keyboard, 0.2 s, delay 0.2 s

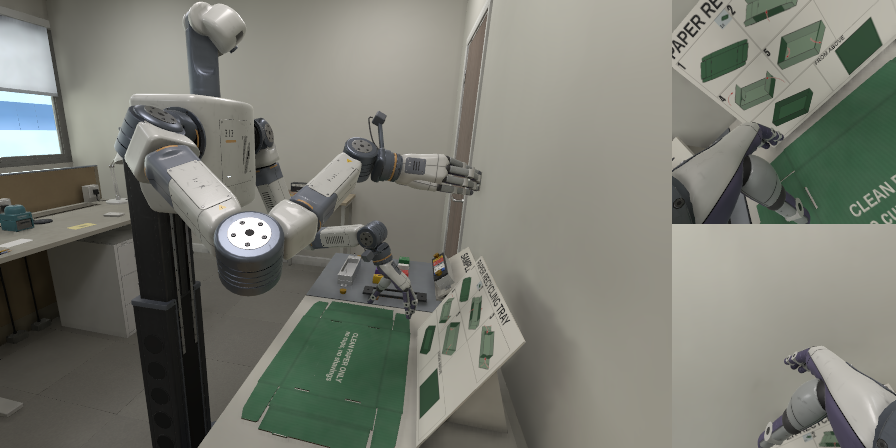R 258 94 774, 70 38 60, 70 -21 -68, 96, tips 15 -12 123, 21 106 124, 4 106 125, -13 107 122, -28 104 102. L 173 496 917, -16 98 6, -93 -17 33, 96, tips 15 12 123, 21 -106 124, 4 -106 125, -13 -107 122, -28 -104 102. Base. Camera 588, 1 26 97, 100 -3 0

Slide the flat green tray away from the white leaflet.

R> a4 f54 s17 k9 q1 j6
